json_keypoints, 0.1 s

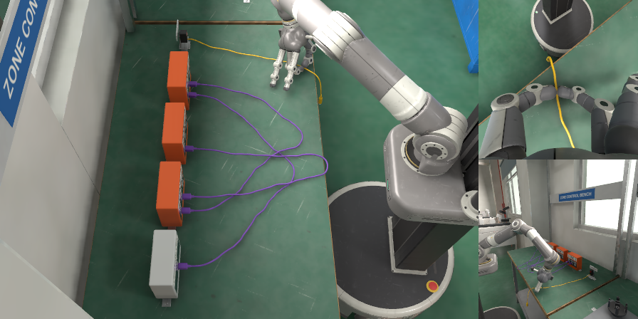R 411 -397 856, -31 30 -90, 61 79 5, 0, tips 0 -15 157, 30 124 158, 0 8 161, -30 126 156. Camera 547 765 2192, 4 -50 -87, -100 -8 1
{"arm": {"points": [448.4, -432.6, 964.2, 404.7, -404.6, 855.5, 416.8, -388.7, 856.6], "thumb": [0.0, -15.1, 157.5], "index": [30.3, 123.8, 157.9], "middle": [0.0, 8.0, 160.8], "ring": [-30.3, 125.5, 156.0]}}

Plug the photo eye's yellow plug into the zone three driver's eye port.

{"arm": {"points": [449.0, -431.6, 959.7, 404.7, -403.2, 851.4, 416.9, -387.4, 852.4], "thumb": [0.0, -12.1, 155.5], "index": [30.3, 124.1, 158.0], "middle": [0.0, 0.4, 155.8], "ring": [-30.3, 123.0, 158.5]}}
